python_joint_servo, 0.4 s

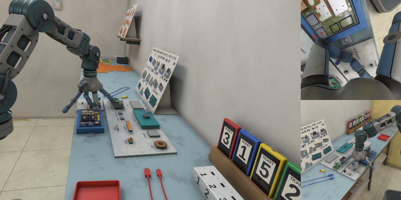R joints 52 -80 28 95 2 54 -64, 544 61 6, 5 0 -100, 0 100 0, 1, tips 0 -10 127, 121 0 141, 0 10 127, -120 0 142. Torso joints 430. Camera 178 -834 389, 60 74 -31, 80 -60 11
arm.servo_j([0.907, -1.394, 0.497, 1.658, 0.039, 0.940, -1.116])
arm.gripper.move(0.001)
arm.move_thumb(0.000, -0.010, 0.127)
arm.move_index(0.121, 0.000, 0.141)
arm.move_middle(0.000, 0.010, 0.127)
arm.move_ring(-0.120, 0.000, 0.142)
torso.move(0.430)

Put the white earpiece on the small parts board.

arm.servo_j([0.907, -1.394, 0.496, 1.658, 0.039, 0.941, -1.116])
arm.gripper.move(0.005)
arm.move_thumb(0.000, -0.012, 0.127)
arm.move_index(0.122, 0.000, 0.141)
arm.move_middle(0.000, 0.012, 0.127)
arm.move_ring(-0.120, 0.000, 0.141)
